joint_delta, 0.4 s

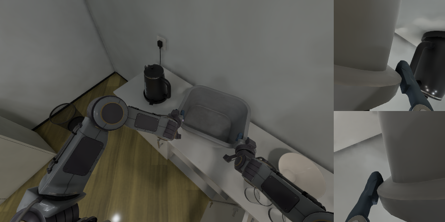R joints 114 6 19 89 12 36 1, 585 -163 892, 87 3 -48, 6 98 16, 19. L joints 109 12 39 93 40 45 10, 554 160 892, 86 13 -49, -24 96 -17, 20. Torso joints 450. Base. Camera 219 35 1478, 45 27 -85, 51 -86 0

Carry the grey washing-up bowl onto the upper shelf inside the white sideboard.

R641530511634526499511481 L613541542629588492552481 B500500500
